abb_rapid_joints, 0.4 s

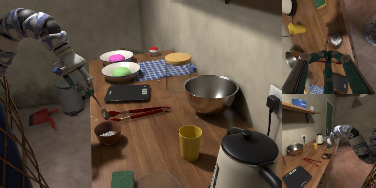R joints -77 7 -19 35 -79 -38 -152, 395 252 204, 46 9 -88, -88 14 -45, 0, tips 0 -13 145, 5 0 147, -5 0 147. Torso joints 775. Camera 1016 -287 594, -53 72 -46, 83 56 -8
MoveAbsJ [-76.9,7.0,-19.4,34.8,-78.9,-38.2,-151.5], vmax, fine, tool0;
g_MoveTo 0.0;
Set_thumb [0.0,-12.7,145.0];
Set_index [5.3,0.2,147.0];
Set_middle [-5.3,0.3,147.0];
Set_torso [774.8];

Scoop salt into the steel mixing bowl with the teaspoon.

MoveAbsJ [-85.3,5.5,-15.8,35.4,-77.7,-39.2,-160.1], vmax, fine, tool0;
g_MoveTo 7.8;
Set_thumb [0.0,-2.5,140.1];
Set_index [-14.6,-8.5,133.9];
Set_middle [14.6,-8.4,133.9];
